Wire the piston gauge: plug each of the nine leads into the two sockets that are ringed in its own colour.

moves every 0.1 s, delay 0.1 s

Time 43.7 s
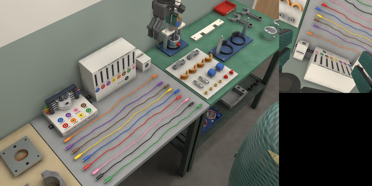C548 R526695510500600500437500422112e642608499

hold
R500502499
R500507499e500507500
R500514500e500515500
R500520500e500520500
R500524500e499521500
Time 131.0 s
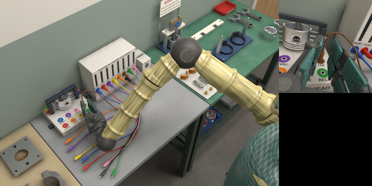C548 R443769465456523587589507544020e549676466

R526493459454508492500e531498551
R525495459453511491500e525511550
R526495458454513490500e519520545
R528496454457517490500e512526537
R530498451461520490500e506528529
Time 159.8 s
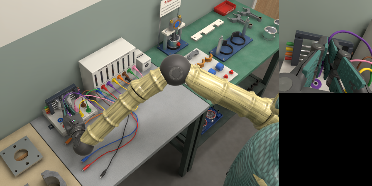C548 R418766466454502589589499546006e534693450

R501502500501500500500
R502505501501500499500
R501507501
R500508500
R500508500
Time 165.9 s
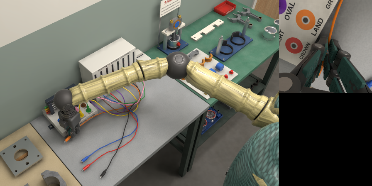C548 R427782446498600509585507447005e541711478

R500464504540478501500e497450464
R500466505542477500500e498453461
R499467507542478499500e499457460
R499467508542479498500e501461461
R499465510543479497500e503463462
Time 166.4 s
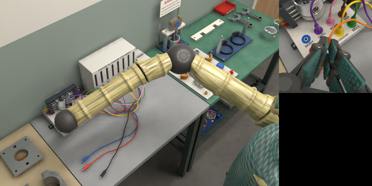C548 R426764449480568571596527501005e540686459

R499469513544480497500e504468464
R498491516543483498500e497485466
R497516518539485498500e488513485
R496530512526491499500e486534509
R498531507512496500500e488535514
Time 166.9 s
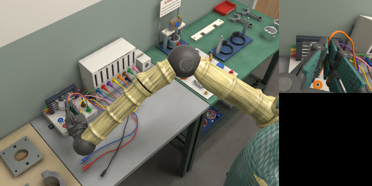C548 R425759457455507589589502545005e537685449

R500518502e493519506
Re498505501
R501501499
hold
hold
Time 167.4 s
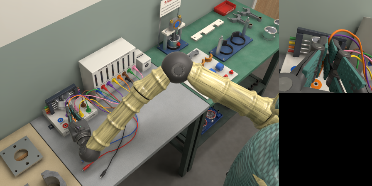C548 R425766458454502589589500546005e535690451

hold
R501502500501500498500
R501505501502500496500
R501507500
R500508500
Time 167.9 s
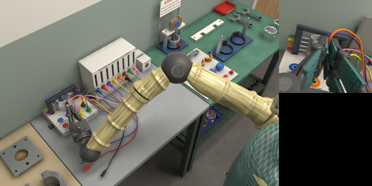C548 R425768458454502589588496546005e535690450

R500508500
R500506500
R500505500e498505502
R500506500e498506503
R500508500
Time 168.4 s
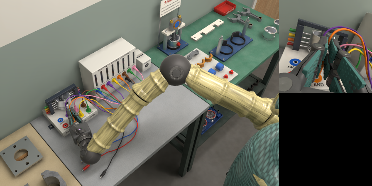C548 R425771458454501589589496546005e534693450

R500509500
R500511500
R500512500
R500512500
hold
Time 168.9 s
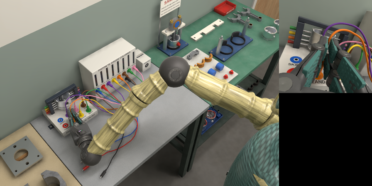C548 R425773458454500589589496546005e533694449

hold
R500504500
R500501500499500498514
R500500500499500499500
hold
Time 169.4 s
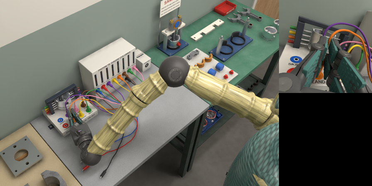C548 R425773458454501589588496546020e533694449

hold
R501500499
R503499495e500500501
R506497489499500500500e501497500
R510495483495499500500e505491503
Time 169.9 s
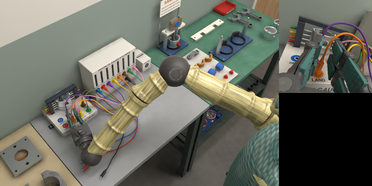C548 R427772456454502589588496546020e534693449

R513493478488498500500e510485511
R513493480474497501500e518484533
R511495483460497501500e527489556
R510497486453499500500e530500566
R509498486452502498500e529511565
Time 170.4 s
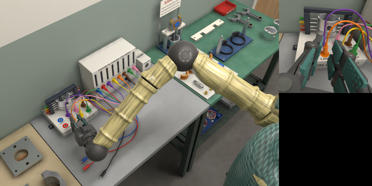C548 R433770445450546573587524544020e545687470

R509497485453506496500e524521557
R510498485454511493500e517529546
R511498484457517489500e508532531
R512497482461523486500e500530517
R515498479467530484500e494527506
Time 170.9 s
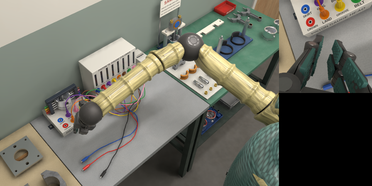C548 R439768436473593524595529493020e552701490

R518501477473535484500e491522499
R520509473480539487500e493516497
R521518473488539491500e495512498
R515525480495527495500e496513500
R508528490498513498500
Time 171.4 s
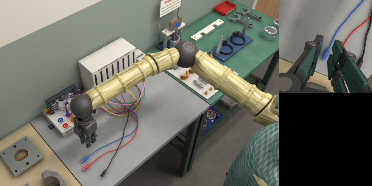C548 R449774423498600500573501431020e549710490

R503519497
hold
hold
hold
hold
R500508498
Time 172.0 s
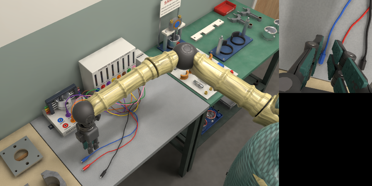C548 R449779422499600499570500429020e549712491

R500516496
R500519496e496512499
R500516498
R500513499
R500511499
